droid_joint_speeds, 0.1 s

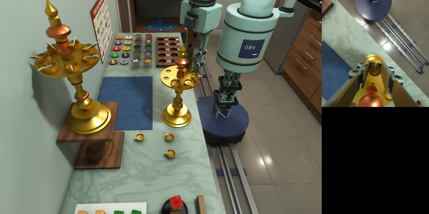R joints 42 33 125 0 22 9, 483 -409 270, 0 0 -100, 78 63 0, 34. Torso joints 274. Camera 1197 -564 726, -71 2 -70, 3 100 1

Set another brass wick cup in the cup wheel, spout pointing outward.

[0.00, 0.01, -0.01, 0.00, 0.01, 0.00, 0.75, 0.000]
